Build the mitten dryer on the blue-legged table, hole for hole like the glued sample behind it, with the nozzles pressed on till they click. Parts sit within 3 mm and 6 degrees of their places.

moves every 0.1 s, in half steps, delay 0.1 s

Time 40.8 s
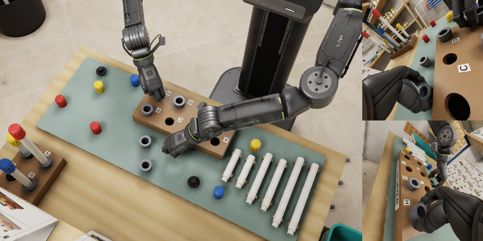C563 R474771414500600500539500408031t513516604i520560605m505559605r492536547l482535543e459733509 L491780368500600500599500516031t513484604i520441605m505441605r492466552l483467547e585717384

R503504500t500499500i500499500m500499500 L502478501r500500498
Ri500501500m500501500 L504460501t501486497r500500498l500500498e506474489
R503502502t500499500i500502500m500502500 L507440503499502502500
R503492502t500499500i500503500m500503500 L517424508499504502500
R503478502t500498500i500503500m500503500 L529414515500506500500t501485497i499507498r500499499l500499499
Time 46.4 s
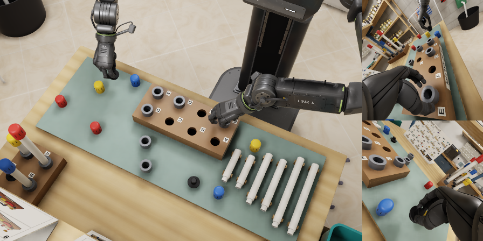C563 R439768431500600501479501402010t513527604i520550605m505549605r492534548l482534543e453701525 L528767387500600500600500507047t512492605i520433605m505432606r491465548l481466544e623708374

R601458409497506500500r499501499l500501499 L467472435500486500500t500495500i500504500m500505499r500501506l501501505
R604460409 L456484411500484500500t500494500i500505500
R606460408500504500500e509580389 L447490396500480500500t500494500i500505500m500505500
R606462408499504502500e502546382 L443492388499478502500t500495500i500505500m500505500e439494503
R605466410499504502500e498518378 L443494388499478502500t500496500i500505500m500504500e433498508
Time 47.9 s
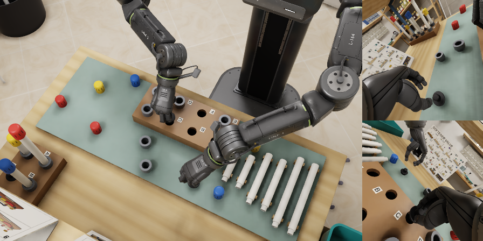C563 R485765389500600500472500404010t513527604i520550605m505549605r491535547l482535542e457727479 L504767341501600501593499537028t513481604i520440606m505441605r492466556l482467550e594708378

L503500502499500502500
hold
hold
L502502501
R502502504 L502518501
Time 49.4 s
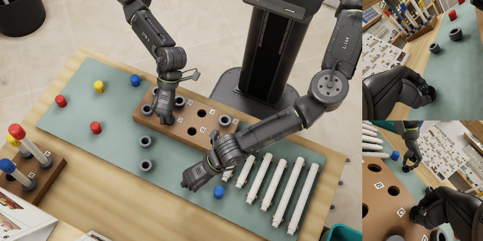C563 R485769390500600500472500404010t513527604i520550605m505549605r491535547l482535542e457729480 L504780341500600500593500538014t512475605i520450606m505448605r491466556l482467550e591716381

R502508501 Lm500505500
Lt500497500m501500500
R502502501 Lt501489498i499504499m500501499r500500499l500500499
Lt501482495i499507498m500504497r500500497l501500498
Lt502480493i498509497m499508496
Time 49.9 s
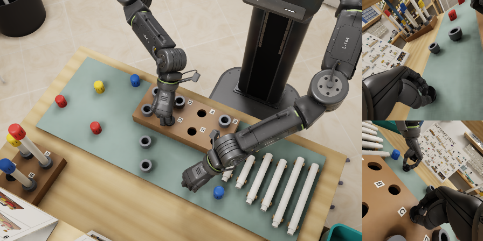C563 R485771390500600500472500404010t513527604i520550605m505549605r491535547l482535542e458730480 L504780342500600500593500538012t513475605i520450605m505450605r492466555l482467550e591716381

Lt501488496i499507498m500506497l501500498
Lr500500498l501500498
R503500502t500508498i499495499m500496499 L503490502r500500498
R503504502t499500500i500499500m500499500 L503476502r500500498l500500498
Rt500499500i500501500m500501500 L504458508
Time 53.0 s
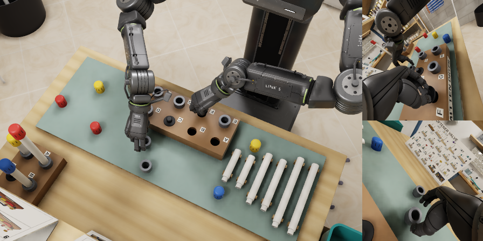C563 R465775374500600500481500402048t512509604i520570606m505569605r491534556l482533550e460729471 L511767397501600500597499523011t512474605i520451605m505451605r492464547l482464542e603708375

Rt500505500i500495500m500495500 L503508502
Rt500504500i500494500m500495500 L502508501
R502500501t500504500i500494500m500495500 L502508501
Rt500504500i500493500m500495500 L502510501
Rt500499500i500498500m500497500 L503510502
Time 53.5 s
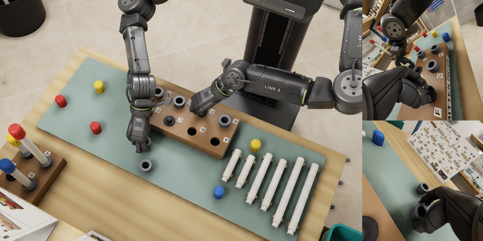C563 R466780373500600500481500402034t512515605i520562606m505561605r491534556l482533550e461730471 L511769397501600500597499523011t512474605i520451605m505451605r492464547l482464542e603710376

Rt501507499i499496499m500497499r500500499l501500499 L503508502
Rt501514497i499493498m500495498r500500497l501500498
Rt502520495i499491497m500493497 L503502500
Ri499491498l501500498
Rt502519496i499490498m500492498r500500498l501500498
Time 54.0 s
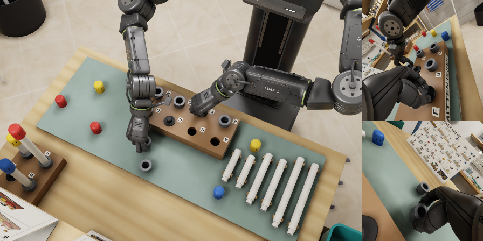C563 R465780374500600500481500402031t513516604i520560605m505560605r492534554l482533549e461730471 L511770397501600500597499523011t512474605i520451605m505451605r492464547l482464542e603710376

Ri498489498r500500498
Rr500500498l500500498
L502500501t501494498i499503499m500503499
Rm499491497r500500498l500500498 L502504501t500499500i500501500m500501500
L502506501t500501500i500499500m500499500
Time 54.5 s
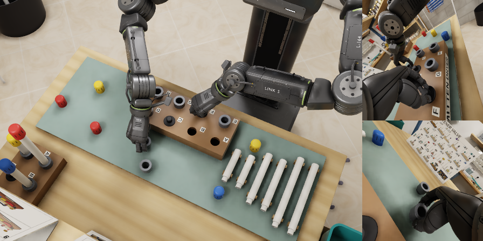C563 R465780374500600500481500402031t513517604i520560606m506560605r492533551l482533546e461730471 L511771397500600500597499523012t513475605i520451605m505450605r492464547l482464542e603710376

Lt500501500i500498500m500498500
R503492502m500492497r500501498l500501498 L503492502t500502500i500497500m500497500
R503478502 L503478502t500503500i500497500m500497500e501480496
R506460502500498500500 L508464496500502503500t500506500i500492500m500492500r500501503l500501503
R515440504 L518458487500506503500t500504500
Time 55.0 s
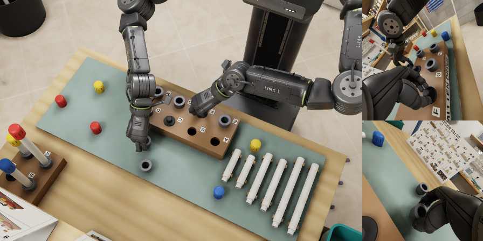C563 R466778374500600500481500402031t513516604i520560606m505559605r492534548l482534543e460729471 L511769397500600500597500523018t512478605i520447605m505447605r492464547l482464542e603710376

R533430506500496500500t501519496r500501499l500501500 L535460469502512501500r500502506l501502505
R560428512500496500500 L557472448503518502500l501503503
R586436515500496500500 L573482431503522502500t500502500i500498500m500498500r500500503l501502503
R607448519500494500500 L588492419506526502500r500500503l500501502
R616460521500494500500 L594496411506526502500r500500502
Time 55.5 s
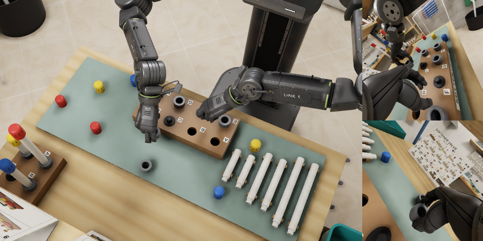C563 R476765375500600500483500401031t512516605i520560606m505559605r492535547l482535543e459726471 L521763387499600502599501511029t512482605i520440605m505440605r492466553l482468548e614704373

R612472523e510500475 L596498408505528504500
R603482521501496498500t501519495r499501499l500501499e507488472 L596498408505528504500r500500501l500500501
R590492518501496498500e504478470 L596498408505528504500
R570506515501496498500e503478474 L596498408505528504500l500499501
R548522510e504492483 L597498411505530504500
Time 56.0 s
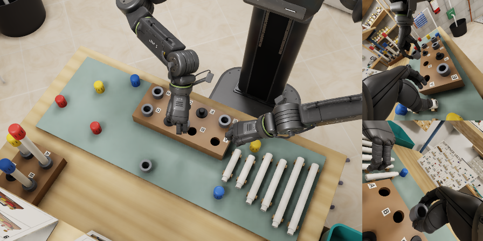C563 R498760379500600500487500401030t512517604i520560606m505559605r491536547l481536542e460725467 L541763367497600506600503491031t512483605i520439605m505439605r492466555l482468550e634702374

R528530507500498500500 L595498410503530502500
R512530504 L595498410503530502500
R505520504 L593500413504528501500
R500510503 L589500417504528501500e490510500
L580502426503524502500e479504494
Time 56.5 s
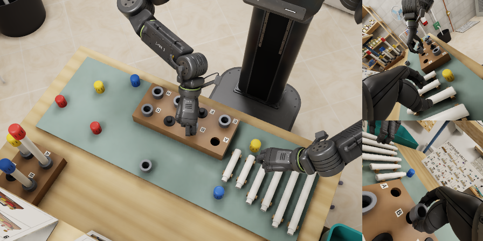C563 R503765380499600500488500401030t512517604i520560606m505559605r491536547l481536542e461725465 L561763348497599510595506471031t512483605i520439605m505439605r492466555l482467550e643707377

L570506435503522502500e469508493
L557512448502518501500e465514493
L541522461503516500500e458516495
L526526477501512498500
L512526489
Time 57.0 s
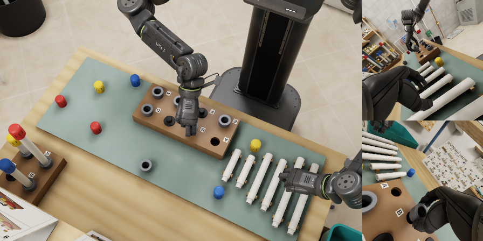C563 R503766380500600500488500401030t512517604i520560606m505559605r491536547l481536542e461725465 L575766334496599514590510457031t512483605i520439605m505439605r492466555l482467550e636709376

L501520498
L500510503
hold
hold
hold
hold
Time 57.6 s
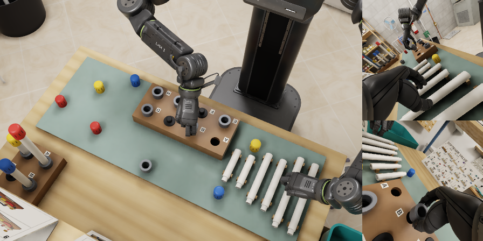C563 R503766380500600500488500401030t512517604i520560606m505559605r491536547l481536542e461725465 L576769334497599514589509456031t512483605i520439605m505439605r492466555l482467550e635711376

hold
L498498503
R499500502
hold
L499498504
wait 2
L500498503
hold
R502500504
R502504504
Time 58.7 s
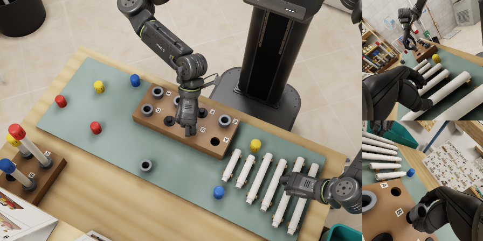C563 R503766380500600500488500401030t512517604i520560606m505559605r491536547l481536542e461725465 L575769334497599514589509456031t512483605i520439605m505439605r492466555l482467550e635711376

R502506504
R500508503
R500508503
R500508503
R500510503
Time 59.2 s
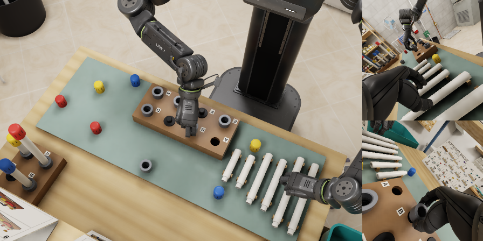C563 R503768380500600500488500401030t512517604i520560606m505559605r491536547l481536542e461726465 L575769334497599514589509456031t512483605i520439605m505439605r492466555l482467550e635711376

R500510503
R500510503
R500510503
R499510502
R499508502
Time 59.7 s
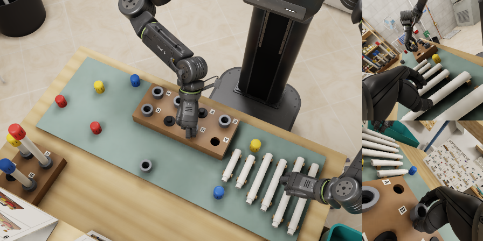C563 R503770380500600500488500401030t512517604i520560606m505559605r491536547l481536542e461727466 L575769334497599514589509456031t512483605i520439605m505439605r492466555l482467550e635711376

R499506502
R500502503t503519496i499490498m500492498
hold
hold
hold
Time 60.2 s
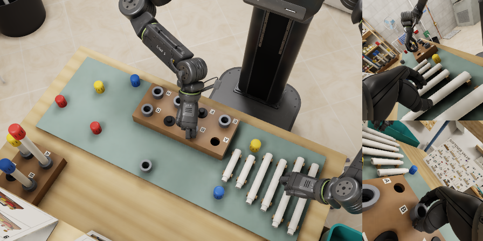C563 R503771380500600500488500401031t513517604i520560606m505560605r491536547l481536542e462727466 L575769334497599514589509456031t512483605i520439605m505439605r492466555l482467550e635711376

R500502503t501510498i500494499m500496499
R500506503t499500500i500499500m500499500
Rt500499500i500501500m500501500
R500500503t500499500i499502500m500502500
R500486503t500499500i500503500m500503500
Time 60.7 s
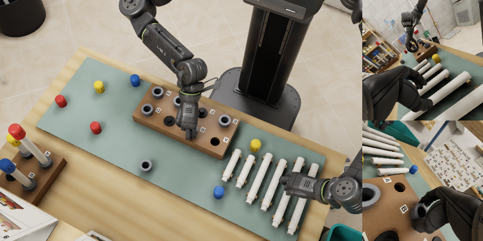C563 R503772380500600500488500401034t512515605i520561606m505560606r491536547l481536542e462728466 L575769334497599514589509456031t512483605i520439605m505439605r492466555l482467550e635711376

R499472502t500498500i500503500m500503500
R491458495500498500500t500493500i500508500m500508500r500499503l500499503
R480452487500496500500t500494500l500499502
R460458470500494500500t500496500i500505500r500498506l500499504
R438470456500492500500r500500504l501498505
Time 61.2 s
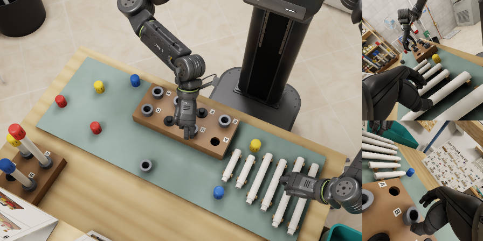C563 R501765379500600500489500401048t512509605i520570606m505569606r491535549l481535544e461725465 L575769334497599514589509456031t512483605i520439605m505439605r492466555l482467550e635711376

R418482439500490500500r500500502
R404488428500488500500r500500502l500500502
R398492426498488499500l500500501
R401494429498488499500l500500501
R410498436497490500500r500500502
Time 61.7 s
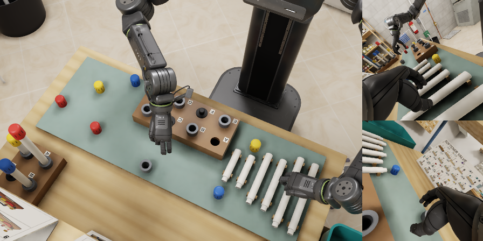C563 R482762365500600501497501400049t512508605i520570606m505570606r491534554l481533549e461720461 L575769334497599514589509456031t512483605i520439605m505439605r492466555l482467550e635711376

R422502443497490500500l501500501
R440514457
R455524469499494502500
R475526483
R489524494
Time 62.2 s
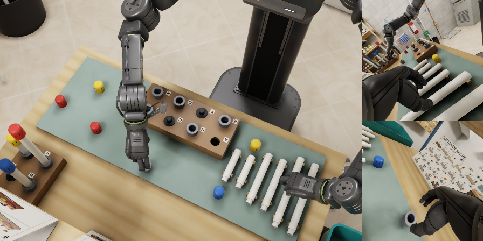C563 R468765354501600501504501400049t512508605i520570606m505570606r491534555l482533550e466719452 L575769334497599514589509456031t512483605i520439605m505439605r492466555l482467550e635711376

R497516500
hold
hold
hold
hold
R500518503e505502494 L498518503
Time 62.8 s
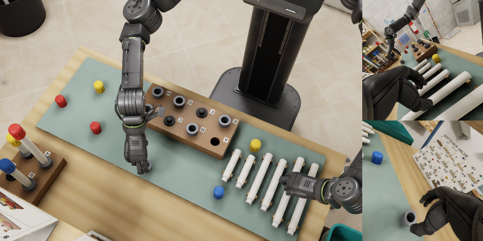C563 R467768354500600500504500400049t512508605i520570606m505570606r491534555l482533550e467720451 L575769334497599514589509456031t512483605i520439605m505439605r492466555l482467550e635711376

R500536503 L496536502
R500552503 L495552503
R500556503t500502500m500497500 L495556503t501496500i500503500m500503500
R500548503t500505500i500497500m500494500 L496548505t501493500i500505500m500505500
R502534501 L499534504i500505500m500505500
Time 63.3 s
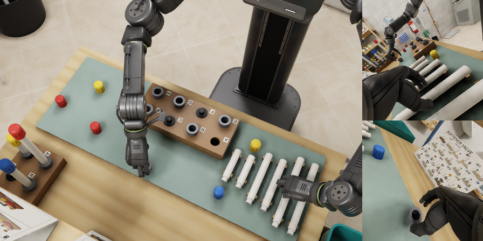C563 R467775354500600501504501400049t512509605i520570606m505569606r491534555l482533550e469722451 L574776334497599514589509456030t512482605i520440605m505439605r492466555l482467550e631715376

R502518504t500505500m500494500 L499518504t500494500i500506500m500505500
Rt500504500i500495500m500494500 Lt500497500i500506500m500505500
Rt500504500i500494500m500494500 Lt500500499i500506500m500505500
Rt500504500i500493500m500494500 Lt500497499i499502500m500501500
Rt500499499i500492499m500500499 Lt500490498i499503499m500502499l500500499
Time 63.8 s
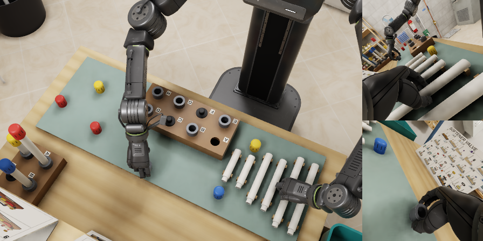C563 R467780354500600500504500400036t512514605i520564606m505561606r491534555l482533550e470724450 L574781334497599514589509456018t513478605i521447606m505446606r492466555l482467550e629717376

Ri500492499m500500499 Lt501484496i499505498m500504498r500500497l500500498
Rt500502500i500497500m500497499 Lt501481494i499507497m500506497l501500498
Rt501510499i499497499m500494499l500500499 Lt501483495i499508497l501500498
Rt501516498i499496499m500493498r500500497l500500498 L500498503i499509497m499507497r500500498l501499498
Rt501513499i499496499m500495499 Lr500500498
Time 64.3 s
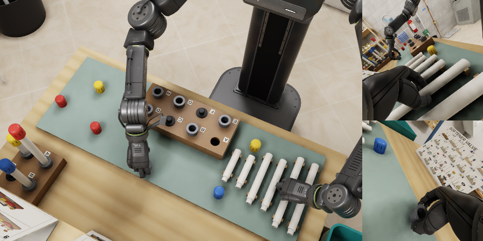C563 R467780353500600500504500400033t512513605i520558606m505559605r491534555l482533550e470724450 L574781334497599514589509456016t513475605i520447605m506446605r492466553l482467548e629717376

Rt501513498i500495499m500494498l501500498 Lr500500498l500500498
Rr500500498l501500498
R500492503t501514497i499494498m500493497r500500498 Lr499500498l500500498
R500478503r500500498l500500498
R511464506r500500498l500500498
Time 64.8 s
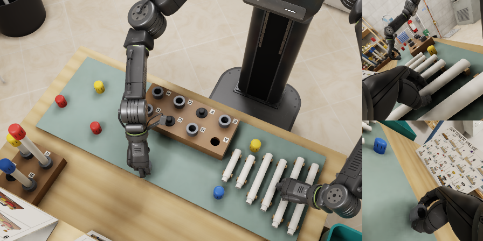C563 R467780354500600500504500400031t513515605i520559606m505559605r491534552l482533547e470724450 L574781334497599514589509456016t513475605i521447605m505446605r492466550l482467545e629717376

R531452512r500500498 Lr500499498l500499498
R557452522
R583454531500498500500t501516497i499493499m500492498r500501498l500501498
R605460538t501518496i499492498m500491497
R619462544t501519496i499491498m499490497e489496514
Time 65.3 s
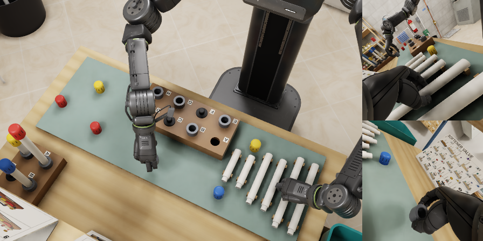C563 R475771356500600500504500400031t513515604i520559605m505559605r492534549l482533545e466722454 L574781334497599514589509456016t513475605i521447605m505446605r492465548l482465543e629717376

R625464546r500501499l500501499e495496506 Lr500499499
R625464546
R623468545501498498500m500490497r500501499
R617470542
R605476538
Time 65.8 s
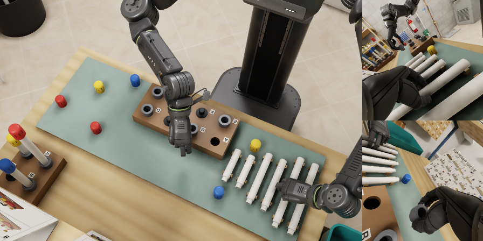C563 R500763365499600500505500400031t513515604i520558605m505559605r492536547l482535543e465722456 L574781334497599514589509456016t513475605i521447605m505446605r492464547l482465543e629717376

R593484534
R574500526
R551516520500498500500
R530528514
R514528508t501514498i499495499m500493498
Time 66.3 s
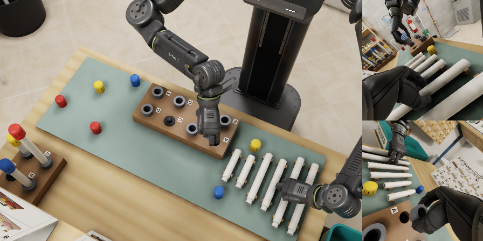C563 R519761371500600500506500400031t513515604i520558605m505559605r492536547l482535543e469724452 L574781334497599514589509456016t513475605i521447605m505446605r492464547l482465543e629717376

R505522504
hold
Rm500492497
hold
hold
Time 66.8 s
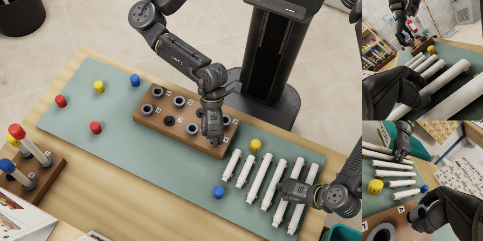C563 R521766372500600500506500400031t513515605i520559605m505559605r492536547l482535543e470727452 L574781334497599514589509456016t513475605i521447605m505446605r492464547l482465543e629717376

hold
R500500500
R500502497
hold
R501504498
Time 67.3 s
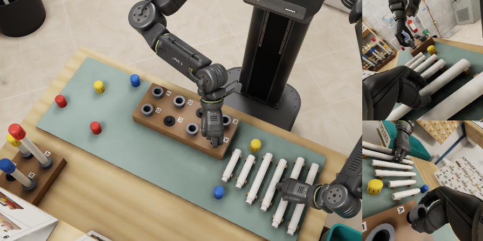C563 R521766371500600500506500400031t513515605i520559605m505559605r492536547l482535543e470727452 L574781334497599514589509456016t513475605i521447605m505446605r492464547l482465543e629717376

R502506501
R500508503
R500510503
R500510503
R500510503
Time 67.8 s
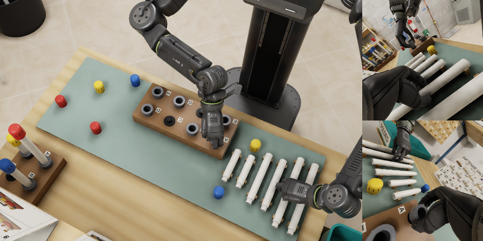C563 R521768371500600500506500400031t513515605i520559605m505559605r492536547l482535543e471728452 L574781334497599514589509456016t513475605i521447605m505446605r492464547l482465543e629717376

R500510503
R499510502t500514497
R500510503
R500512503t500517497i500494499
R500510503t501519496m500492497
